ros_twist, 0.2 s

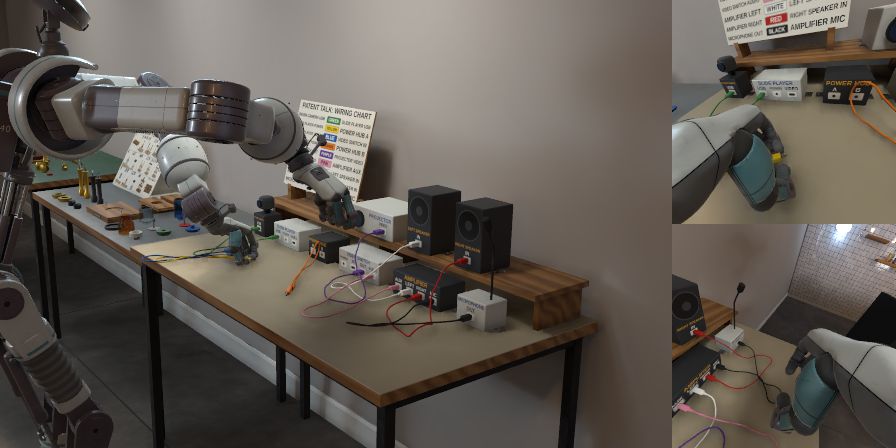R 578 -513 1037, 25 0 -97, -1 -100 0, 20, tips 24 30 133, 25 86 135, 9 54 93. L 630 21 799, 20 -30 -93, -82 -57 0, 10, tips 24 -36 133, 26 -80 135, 8 -54 93. Base. Camera -582 -2102 1571, 57 78 -26, 81 -59 0

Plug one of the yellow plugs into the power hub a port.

right_twist: {linear: {x: 0.000, y: 0.000, z: 0.000}, angular: {x: 0.00, y: 0.00, z: 0.00}}
right_gripper: {position: 0.020}
right_thumb: {thumb_x: 0.000, thumb_y: 0.000, thumb_z: 0.000}
right_index: {index_x: 0.000, index_y: 0.000, index_z: 0.000}
right_middle: {middle_x: 0.000, middle_y: 0.000, middle_z: 0.000}
left_twist: {linear: {x: 0.001, y: -0.003, z: -0.003}, angular: {x: 0.00, y: 0.00, z: 0.00}}
left_gripper: {position: 0.011}
left_thumb: {thumb_x: 0.000, thumb_y: 0.000, thumb_z: 0.000}
left_index: {index_x: 0.000, index_y: 0.000, index_z: 0.000}
left_middle: {middle_x: 0.000, middle_y: 0.000, middle_z: 0.000}
cmd_vel: {linear: {x: 0.000, y: 0.000}, angular: {z: 0.00}}
